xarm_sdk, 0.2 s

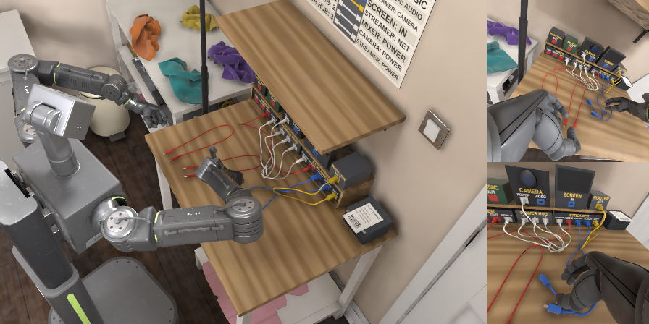R 512 -145 86, 20 46 -86, 70 -69 -20, 22, tips 12 22 105, 20 57 106, 6 57 105, -9 33 56, -18 33 49. L 430 122 193, -22 -86 -47, -91 1 41, 10, tips 15 -23 91, 15 -55 91, 6 -37 63, -8 -34 55, -18 -33 50. Base. Camera -168 -825 1395, 46 42 -78, 71 -70 4
right.set_servo_cartesian([511.5, -144.5, 86.4, -166.7, -27.5, 39.2])
right.set_gripper_position(237)
right.move_thumb(12.3, 21.8, 104.9)
right.move_index(20.3, 56.7, 105.6)
right.move_middle(5.6, 57.0, 105.4)
right.move_ring(-8.5, 33.4, 55.7)
right.move_little(-18.4, 33.4, 49.3)
left.set_servo_cartesian([429.6, 122.5, 192.6, 138.7, -51.7, -56.2])
left.set_gripper_position(108)
left.move_thumb(14.6, -23.2, 90.6)
left.move_index(14.6, -55.4, 91.5)
left.move_middle(5.6, -36.8, 62.5)
left.move_ring(-8.4, -33.7, 55.5)
left.move_little(-18.2, -33.2, 49.5)
base.move(0.0, 0.0, 0.0)

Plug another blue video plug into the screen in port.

right.set_servo_cartesian([498.6, -128.3, 65.9, -178.5, -29.0, 53.2])
right.set_gripper_position(235)
right.move_thumb(12.4, 21.8, 104.9)
right.move_middle(4.8, 56.9, 105.3)
right.move_ring(-8.6, 33.4, 55.7)
right.move_little(-18.1, 33.5, 49.0)
left.set_gripper_position(109)
left.move_thumb(14.6, -22.3, 90.6)
left.move_index(14.2, -56.0, 91.3)
left.move_middle(5.6, -36.9, 61.8)
left.move_ring(-8.4, -33.6, 55.0)
left.move_little(-18.0, -33.1, 49.1)
base.move(0.1, -0.1, 0.0)
